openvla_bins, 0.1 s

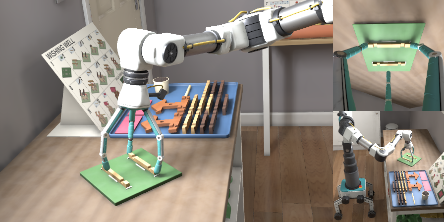R -93 127 1146, -9 96 26, 8 27 -96, 129, tips 0 -75 200, 66 39 200, -53 30 201. Base. Camera 1383, -10 -92 -38

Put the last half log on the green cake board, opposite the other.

128 128 128 128 128 128 166 128 128 128 128 128 128 128 128 128 128 128 128
